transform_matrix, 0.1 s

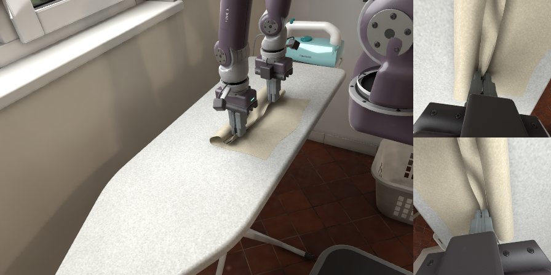R 414 -84 910, 0 0 -100, 100 -4 0, 2. L 419 102 906, 0 0 -100, -100 3 0, 7. Base. Camera -9 702 1445, 54 -59 -60, -79 -60 -12
right matrix: 0.041 0.999 -0.001 0.414 0.999 -0.041 0.001 -0.084 0.001 -0.001 -1.000 0.910; gripper: 0.002
left matrix: -0.025 -1.000 -0.003 0.419 -1.000 0.025 0.001 0.102 -0.001 0.003 -1.000 0.906; gripper: 0.007
base: 0.000 0.000 0.000

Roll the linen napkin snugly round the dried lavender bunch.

right matrix: 0.041 0.999 0.005 0.415 0.999 -0.041 0.003 -0.084 0.003 0.005 -1.000 0.897
left matrix: -0.030 -1.000 -0.002 0.420 -1.000 0.030 0.000 0.102 0.000 0.002 -1.000 0.896; gripper: 0.008
